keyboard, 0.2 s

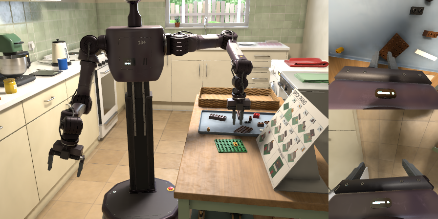R -424 638 1100, -27 96 0, 96 27 -1, 110. L 365 569 1438, 1 100 -1, 100 -1 -6, 23. Base. Camera 623, -1 33 95, 100 2 0

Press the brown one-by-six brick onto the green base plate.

L> d15 r1 w54 e1
